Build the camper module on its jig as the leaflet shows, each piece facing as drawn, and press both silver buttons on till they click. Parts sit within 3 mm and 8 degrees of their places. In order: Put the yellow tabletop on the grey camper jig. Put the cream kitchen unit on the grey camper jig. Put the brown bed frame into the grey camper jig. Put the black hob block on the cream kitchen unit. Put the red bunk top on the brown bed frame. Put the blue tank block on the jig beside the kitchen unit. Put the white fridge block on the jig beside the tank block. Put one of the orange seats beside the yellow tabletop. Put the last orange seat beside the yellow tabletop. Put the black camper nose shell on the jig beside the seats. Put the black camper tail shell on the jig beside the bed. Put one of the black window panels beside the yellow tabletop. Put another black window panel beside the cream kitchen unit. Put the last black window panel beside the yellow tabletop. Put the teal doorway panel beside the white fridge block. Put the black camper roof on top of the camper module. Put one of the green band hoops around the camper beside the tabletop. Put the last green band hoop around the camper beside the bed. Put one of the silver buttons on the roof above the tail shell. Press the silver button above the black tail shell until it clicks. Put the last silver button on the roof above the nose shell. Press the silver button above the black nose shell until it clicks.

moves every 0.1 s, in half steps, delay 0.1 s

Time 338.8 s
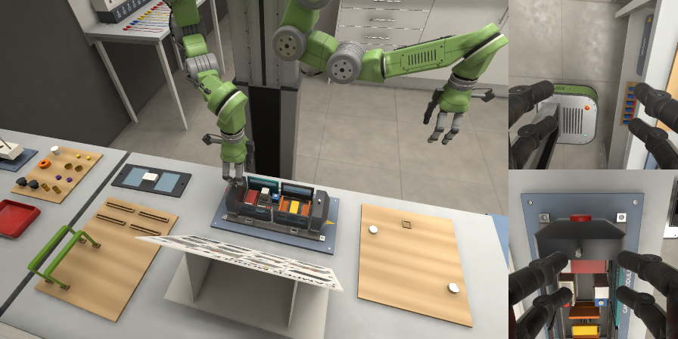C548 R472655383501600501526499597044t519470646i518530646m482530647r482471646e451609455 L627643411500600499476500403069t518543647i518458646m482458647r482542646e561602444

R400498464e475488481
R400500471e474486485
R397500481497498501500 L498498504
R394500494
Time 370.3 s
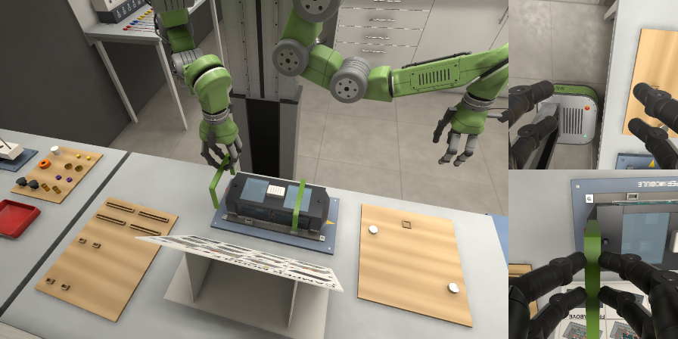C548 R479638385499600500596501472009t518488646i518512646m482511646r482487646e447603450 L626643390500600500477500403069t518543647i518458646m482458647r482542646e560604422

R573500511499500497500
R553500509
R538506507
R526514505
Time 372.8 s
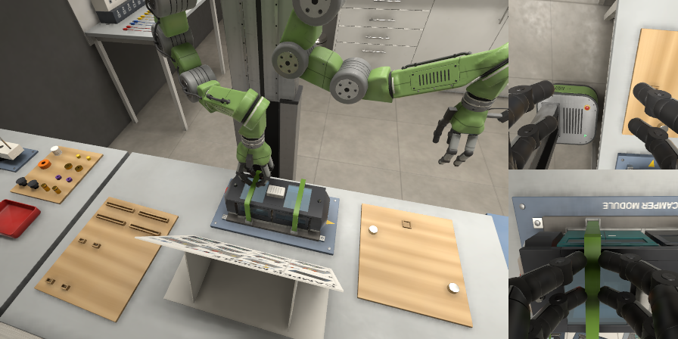C548 R492661387499600499597501474008t519488646i518512646m482511646r482487646e450616449 L626643390500600500477500403069t518543647i518458646m482458647r482542646e560604422

hold
hold
R499500502t500507497i500490496m500490496r500508497
R499502502t500501500i500499500m500499500r500501500
Rt500499500i500501500m500501500r500499500
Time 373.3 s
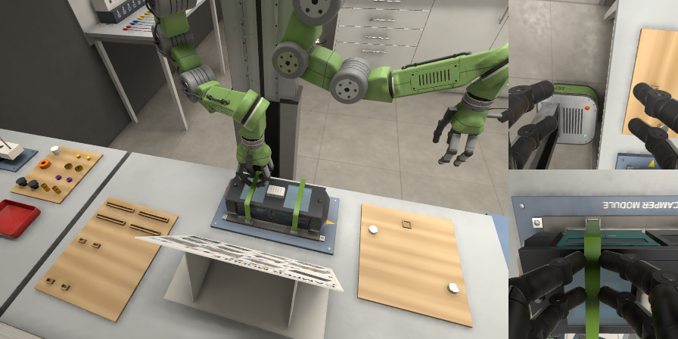C548 R492661387499600499597501474010t519487646i518513646m482512647r482486646e450616449 L626643390500600500477500403069t518543647i518458646m482458647r482542646e560604422

R498500504t500499500i500502500m500502500r500499500
Rt500498500i500502500r500498500
R498498504t500498500i500502500m500502500
R499486502i500502500r500498500
R499474502i500502500m500503500r500499500
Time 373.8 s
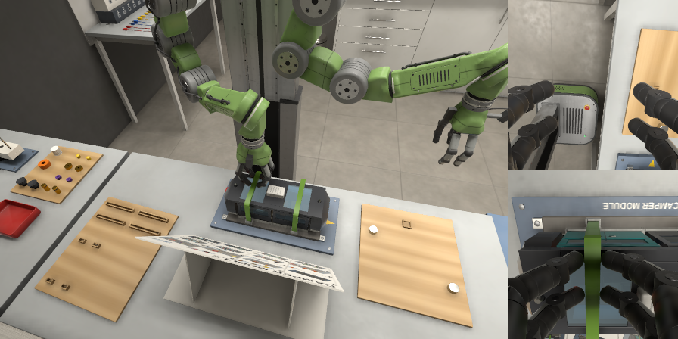C548 R492660387499600499597501474016t519484646i518516646m482515647r482483647e450616449 L626643390500600500477500403069t518543647i518458646m482458647r482542646e560604422

R497468501t500499500m500503500
R497470501t500499500i500501500
R497482501t500499500i500501500
hold
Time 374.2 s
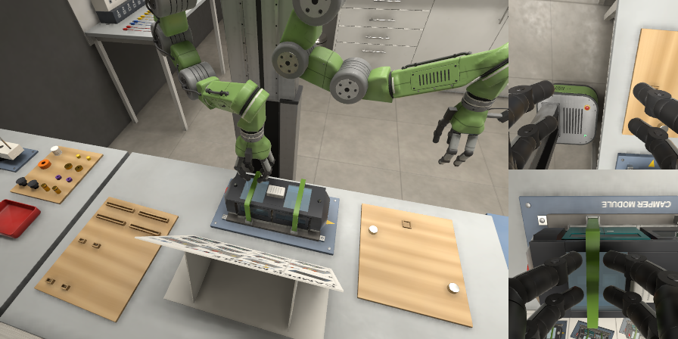C548 R492655387499600499597501474018t519483646i518517646m482517647r482483647e450613448 L626643390500600499477500403069t518543647i518458646m482458647r482542646e560604422

hold
hold
B499503500
B494512500
B488524500
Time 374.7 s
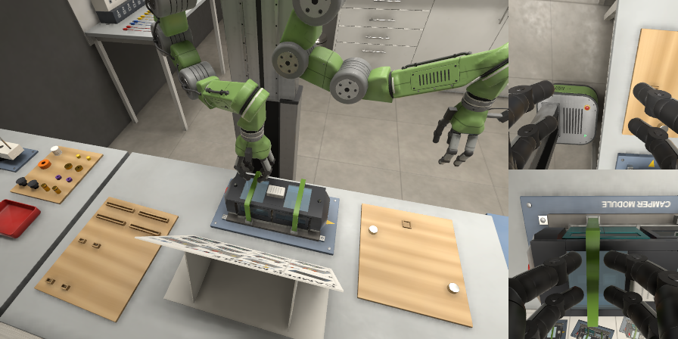C548 R493655387499600500597500474019t519483646i518517646m482517647r482483647e453613449 L627642390501600500477500403069t518543647i518458646m482458647r482542646e562604423

R508498506 B482536500
B477544500
B475548500
B476547500
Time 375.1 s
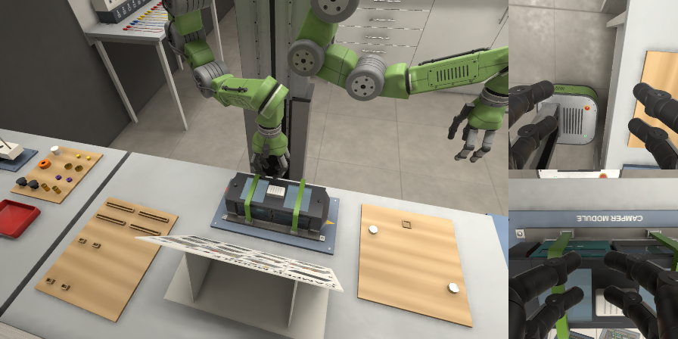C548 R510655391499600499597501474019t519483646i518517646m482517647r482483647e472613453 L644642393500600500477500403069t518543647i518458646m482458647r482542646e582604426

B478543500
B482534500
B488523500
B494511500
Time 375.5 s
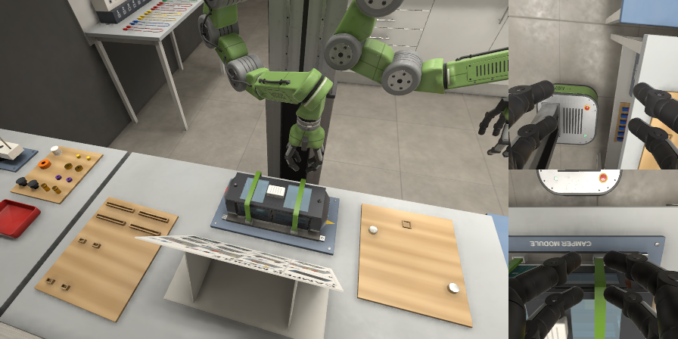C548 R531654394498600499597501474019t519483646i518517646m482517647r482483647e489613456 L665643397500600499477499403069t518543647i518458646m482458647r482542646e598604430

hold
hold
hold
hold
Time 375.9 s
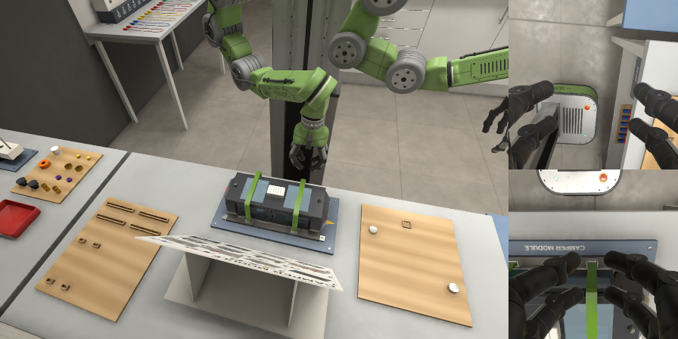C548 R530655395499600499597501474019t519483646i518517646m482517647r482483647e489613456 L664642398500600499477500403069t518543647i518458646m482458647r482542646e599604430

hold
hold
hold
hold
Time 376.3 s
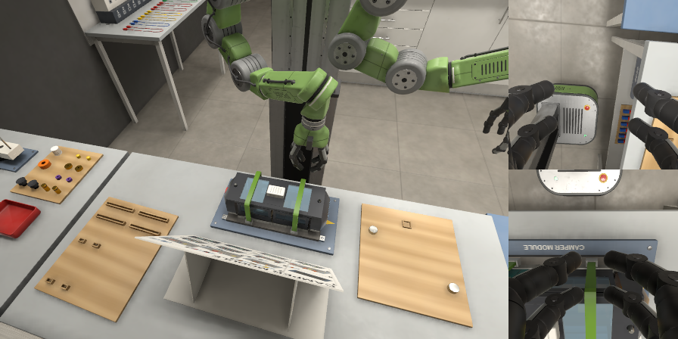C548 R532655395499600499597501474019t519483646i518517646m482517647r482483647e490613456 L666643397500600500477500403069t518543647i518458646m482458647r482542646e599604430

hold
R491490501t500498500i500502500m500502500r500498500 L487502490t500498500i500502500m500501500r500498500
R482480497t500492500i500507500m500507500r500493500e500496500 L479508478t500493500i500507500m500507500r500493500e488498497
R458476491t500487500i500513500m500513500r500487500 L467514464500502500500t500488500i500512500m500512500r500488500
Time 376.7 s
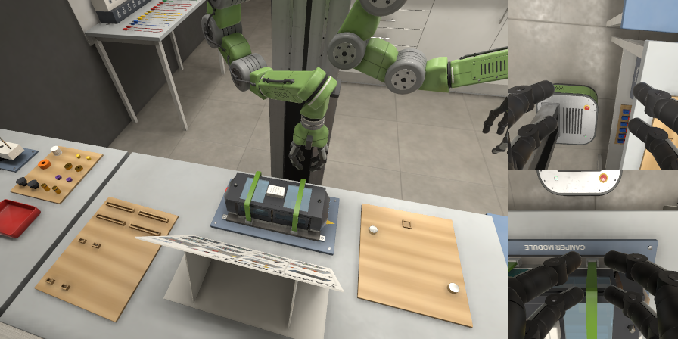C548 R530653394499600499597501474024t519480647i518520646m482520647r482480647e489612456 L663644395500600500477500403064t518540647i518460646m482459647r482540646e598604430

R432478486t500484500i500516500m500516500r500484500 L455518453500504500500t500488500i500512500m500512500r500488500
R409482483t500483500i500518500m500518500r500482500 L441524440t500496500i500503500m500503500r500497500
R396486480t500487500i500514500m500514500r500486500 L431526432500504500500t500495499i500507499m500507498r500493499
R392492478t500493500e482480512 L427528432t500497500i500502500m500503500r500498500
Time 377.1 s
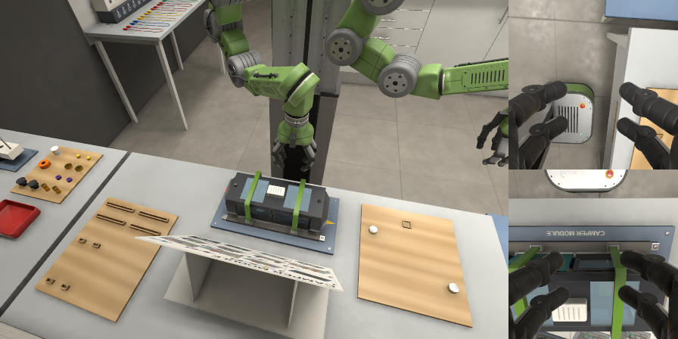C548 R515649391500600499597500474059t519462647i518537647m482537647r482463647e485610459 L653648384500600500475500403045t518530647i518469647m482469647r482531646e593608428

R393494476e484480506 L424530433497504501500t500496500i500505500m500505500r500496500
R394494479e487488499 L423530435497504501500t500497500i500504500m500504500r500496500
R394494484e490498493 L422530439t500499500i500501500m500502500r500499500e489514495
R393494487 L417530443500504500500i500501500r500499500
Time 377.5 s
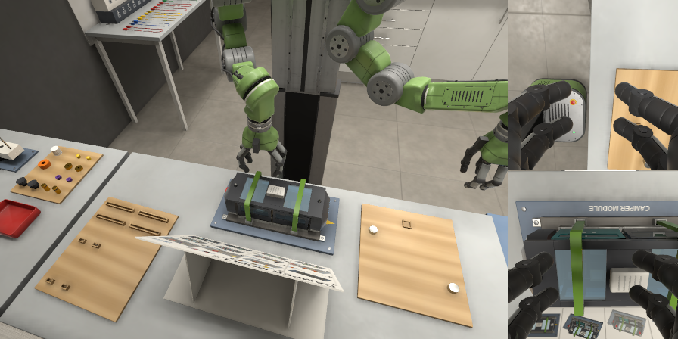C548 R492648386500600500597500474069t519457647i518542646m482542647r482458647e482607459 L637655369500600500472500404035t518526647i518474646m482474646r482526646e588613426

R392494494 L414530451
R391494502 L409530457497504501500
R390492508500500500500 L406530465497504501500
R392494515 L404530475497504501500
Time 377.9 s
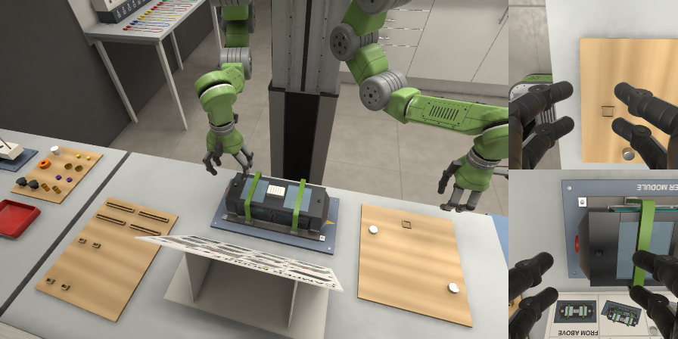C548 R468646385500600500597500474069t519457647i518543646m482543647r482458647e479605458 L618662358501600501470501405035t518526647i518474646m482474647r482526646e583617426

R392494520 L400530484499504502500
R393494527 L398530494499504502500
R396494534 L399528503499504502500
R400492541 L399530507499504502500
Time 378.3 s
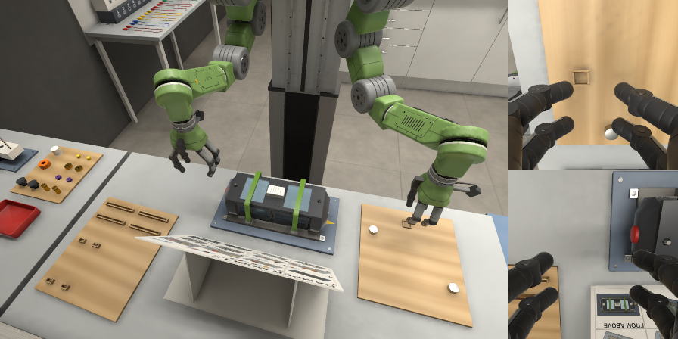C548 R445645389501600500597499474069t519457647i518543646m482543647r482458647e475603457 L596669355501600500467501406035t518526647i518474646m482474647r482526646e578621430

R401492545 L404532507499504502500
R401494549e488492497 L413538505e488528512
R405494551 L431540504499502502500
R407494552 L458536502
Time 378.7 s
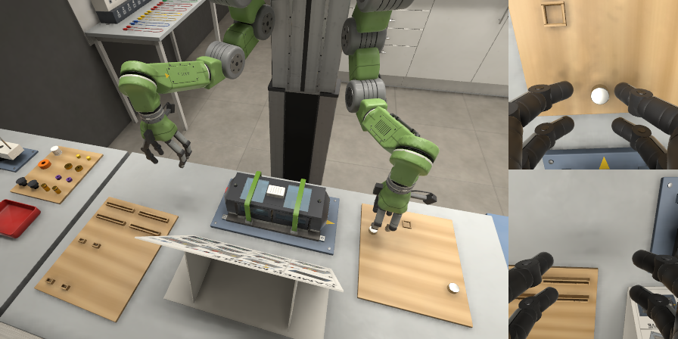C548 R424644399501600499597499474069t519457647i518543646m482543647r482458647e470601457 L576677356501600500465501406035t518526647i518474646m482474647r482526646e576626432

R407492550 L484526502
R413494548 L497514501
R426494542
R446494531
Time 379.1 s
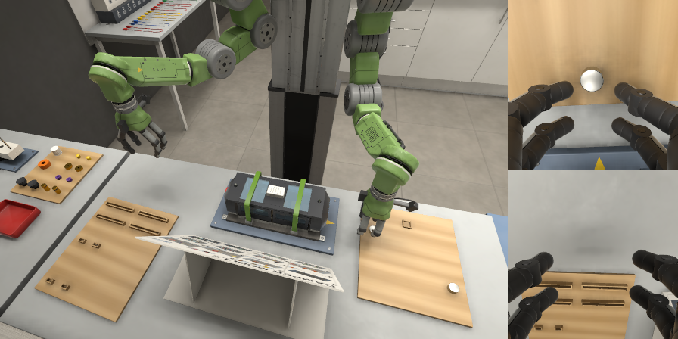C548 R405643410501600499597499474069t519457647i518543646m482543647r482458647e463599455 L572682356500600500464500407035t518526647i518474646m482474647r482526646e575627433

R467496521
R486498512
R498498504
hold
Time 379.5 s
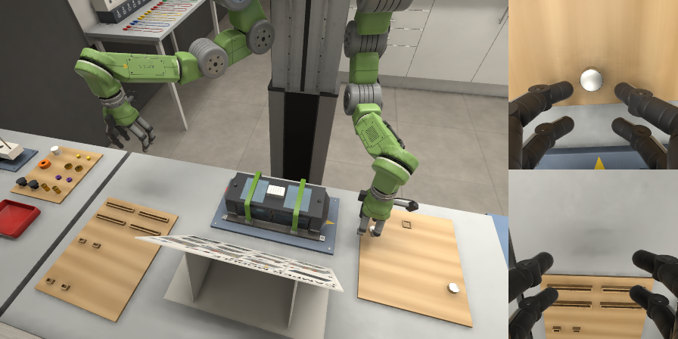C548 R398643413501600500597499474069t519457647i518543646m482543647r482457647e460598455 L572681356500600500464500407035t518526647i518474646m482474647r482526646e575627433

hold
hold
hold
hold
hold
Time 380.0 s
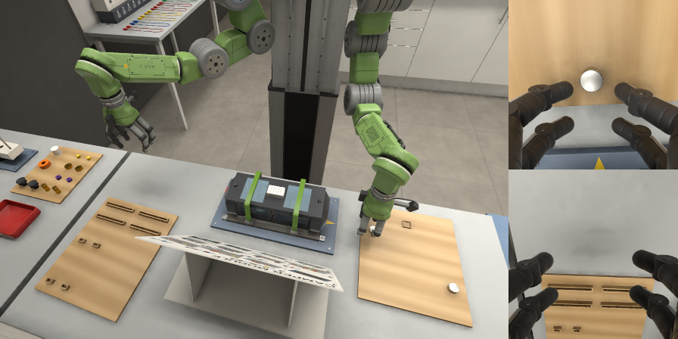C548 R398642413500600500597500474069t519457647i518543646m482543647r482457647e460598455 L572681356500600500464500407035t518526647i518474646m482474647r482526646e575627433

hold
L503504503
L506508502
L507514503
L506520502t500497500i500502500m500503500r500498500
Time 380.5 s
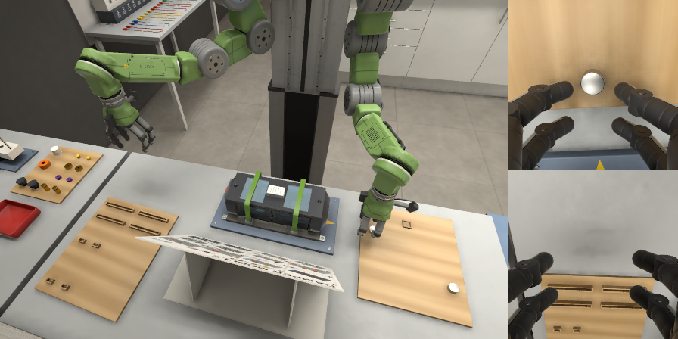C548 R398642413500600500597500474069t519457647i518543646m482543647r482457647e460598455 L573683357500600500464500407035t518526647i518474646m482474647r482526646e576628433

L503518503498502499500t500496500i500504500m500504500r500496500
L502512501t500495500i500504500m500505500
L501506503t500495500i500504500m500505500r500496500
L502502501t500495500i500504500m500505500r500496500
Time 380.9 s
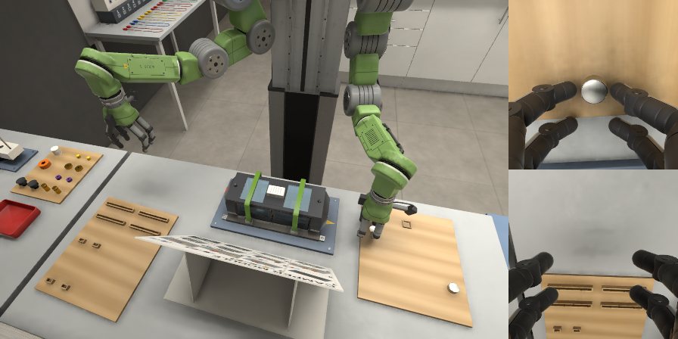C548 R398642413500600500597500474069t519457647i518543646m482543647r482457647e460598455 L573686357500600500463500407026t518520647i518478646m482479647r482522646e576629434

Lt500495500i500504500m500505500r500496500
Lt500495500i500504500m500505500r500496500
Lt500500499i500499500m500505500r500496500
Lt500501500m500505500r500496501
